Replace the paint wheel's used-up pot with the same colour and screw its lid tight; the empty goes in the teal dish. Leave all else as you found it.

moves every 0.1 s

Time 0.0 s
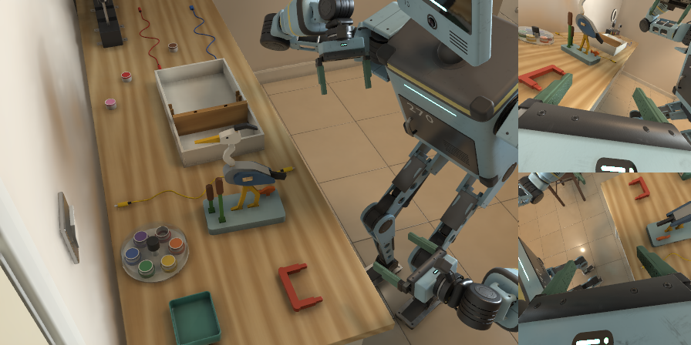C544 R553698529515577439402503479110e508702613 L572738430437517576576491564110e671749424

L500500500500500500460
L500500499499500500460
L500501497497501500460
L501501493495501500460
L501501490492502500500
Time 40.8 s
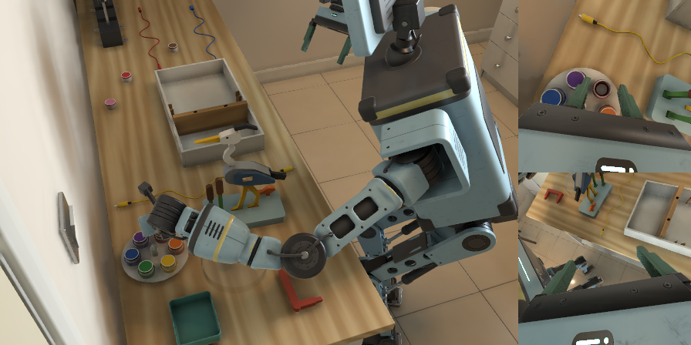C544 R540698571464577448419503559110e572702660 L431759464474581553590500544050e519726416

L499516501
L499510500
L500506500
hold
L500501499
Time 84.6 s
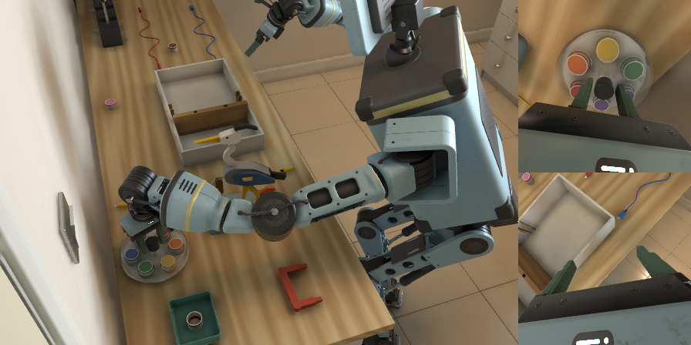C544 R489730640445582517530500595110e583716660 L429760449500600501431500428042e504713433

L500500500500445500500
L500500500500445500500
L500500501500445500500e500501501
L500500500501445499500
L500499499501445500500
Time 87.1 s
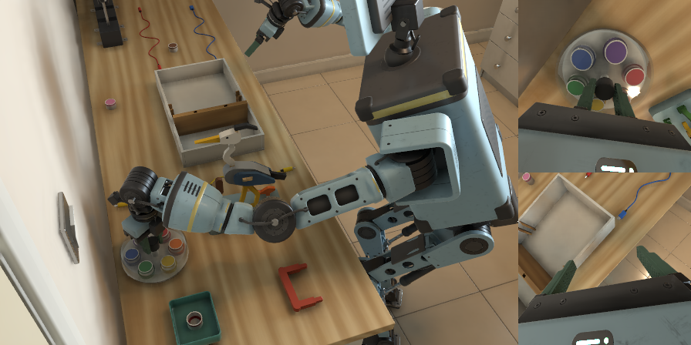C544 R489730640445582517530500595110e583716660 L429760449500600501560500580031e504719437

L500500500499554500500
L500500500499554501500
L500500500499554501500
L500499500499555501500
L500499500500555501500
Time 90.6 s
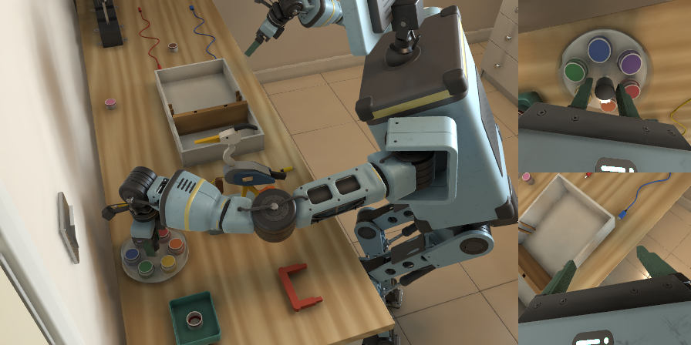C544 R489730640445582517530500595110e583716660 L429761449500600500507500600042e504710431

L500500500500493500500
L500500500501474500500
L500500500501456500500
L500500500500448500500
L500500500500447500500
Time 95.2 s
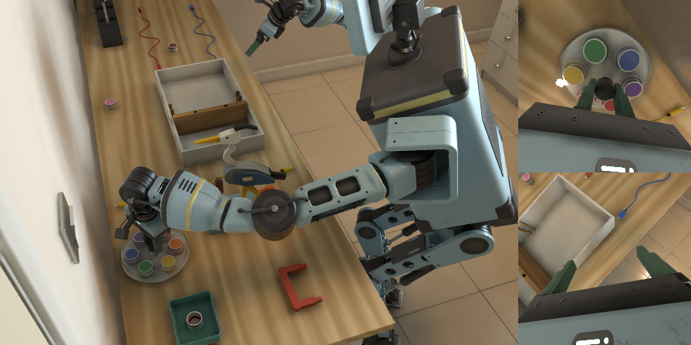C544 R489730640445582517530500595110e583716660 L429761449500600500425500566031e504712433

L499505499
L499501499501503501511
hold
hold
L500501499500501500500
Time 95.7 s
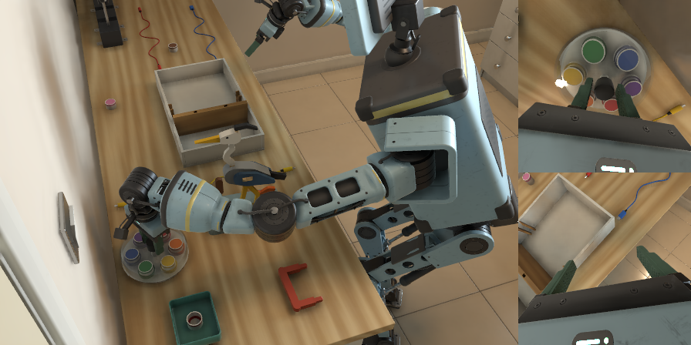C544 R489730640445582517530500595110e583716660 L429761449500600501426499568042e504712432

L500500499500500500540
L500496499500500500540
L500490499500501500540
L501484499500501501539
L503482497499500503500
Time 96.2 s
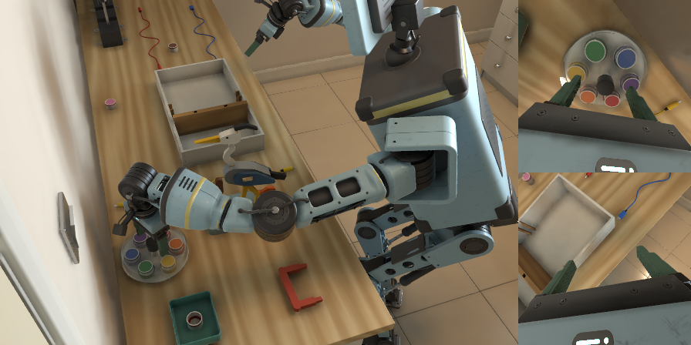C544 R489730640445582517530500595110e583716660 L429756448499600500427499568082e504710431

L507479489498499507500
L511476483498500510500
L515476476497500514500
L518477473497500517500
L520478471496500517500
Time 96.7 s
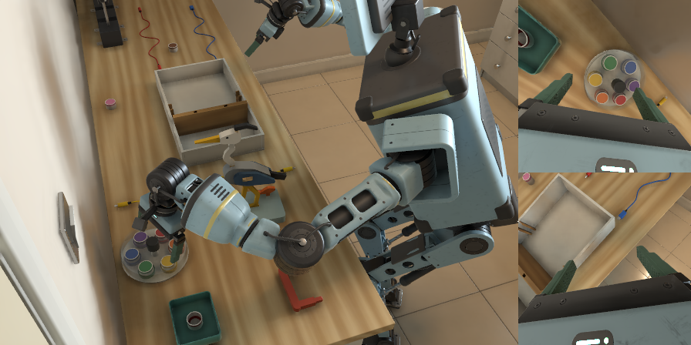C544 R489730640445582517530500595110e583716660 L437744437474596494428485568110e516711410

L520478472496500517500e538492456
L518479474496500517500e538489461
L517481476497500515500
L513485483498500511500
L508490489498500507500
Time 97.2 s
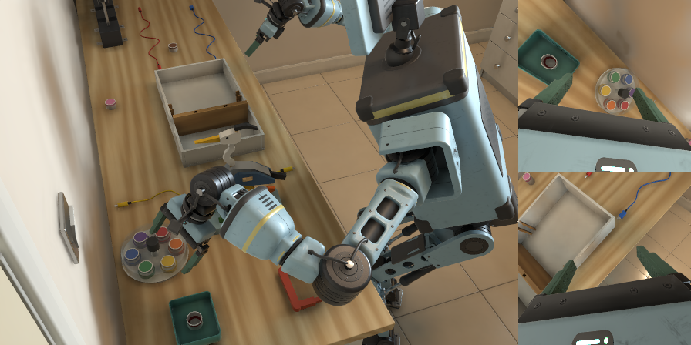C544 R489730640445582517530500595110e583716660 L445733425450585488434471569110e535706391

L503496495
hold
hold
hold
hold
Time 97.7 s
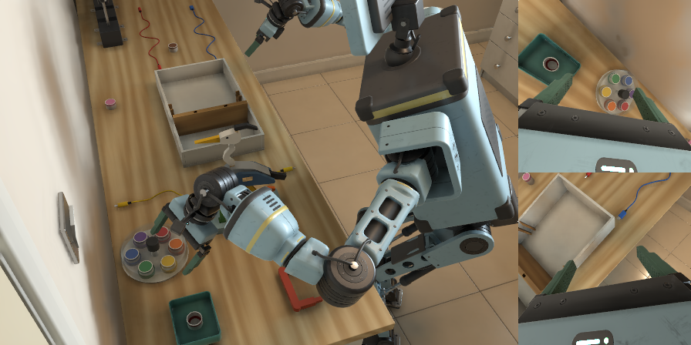C544 R489730640445582517530500595110e583716660 L446733424449585488435470570110e537705390

hold
L500500500
hold
hold
hold
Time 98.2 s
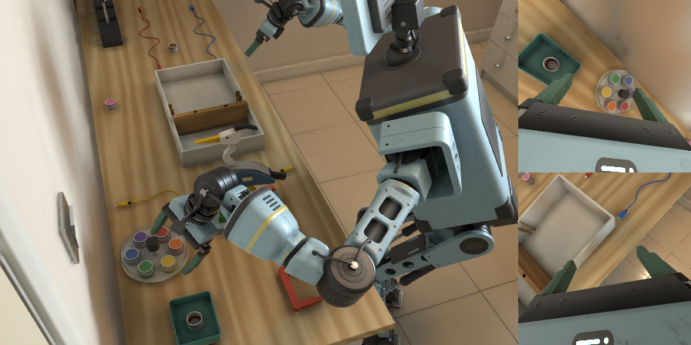C544 R489730640445582517530500595110e583716660 L446733424449585488435470570110e537705390

done
